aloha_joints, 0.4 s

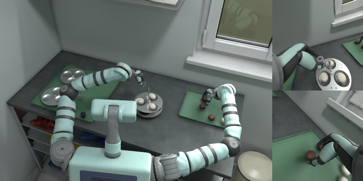R joints 66 87 -22 77 126 -83 29, 644 -434 58, -4 29 -95, 99 13 0, 36, tips 13 6 105, 13 73 106, 6 36 62. L joints 127 41 -59 90 103 -96 118, 597 -85 201, 0 -47 -88, -100 1 0, 9, tips 13 -24 104, 13 -53 106, 6 -38 53. Torso joints 64. Base. Camera -476 -177 1155, 73 9 -68, 12 -99 0
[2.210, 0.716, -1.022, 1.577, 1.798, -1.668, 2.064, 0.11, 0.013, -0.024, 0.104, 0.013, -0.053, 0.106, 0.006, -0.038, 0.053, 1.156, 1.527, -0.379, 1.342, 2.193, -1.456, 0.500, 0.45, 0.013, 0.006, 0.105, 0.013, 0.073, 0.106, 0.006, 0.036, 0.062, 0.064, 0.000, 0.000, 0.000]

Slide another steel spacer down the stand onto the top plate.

[2.208, 0.721, -1.020, 1.581, 1.801, -1.668, 2.063, 0.00, 0.013, -0.034, 0.102, 0.015, -0.042, 0.102, 0.006, -0.038, 0.053, 1.156, 1.527, -0.380, 1.349, 2.190, -1.453, 0.505, 0.46, 0.013, 0.006, 0.105, 0.013, 0.073, 0.106, 0.006, 0.036, 0.061, 0.064, 0.000, 0.000, 0.000]
